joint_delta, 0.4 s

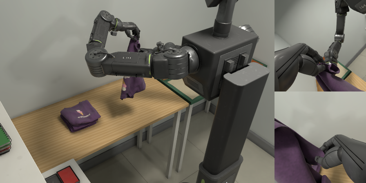R joints 31 24 -48 101 36 -31 79, 544 55 367, 5 92 -38, 100 -5 0, 0, tips 14 37 102, 17 50 105, 4 49 104, -10 45 102, -24 46 92. L joints 77 46 -68 89 137 -73 -65, 489 92 522, -11 -43 -90, 21 87 -44, 0, tips 13 -37 103, 18 -48 105, 3 -48 104, -11 -43 102, -23 -44 91. Torso joints 939. Base. Camera -595 901 1181, 64 -49 -59, -59 -81 3

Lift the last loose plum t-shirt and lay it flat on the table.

R583573484563521391484500t501511495i500489496m500496498r500500500l500500500 L495502500486495499488500t502485493i499512495m501504498r500499500l500500500 B500500500
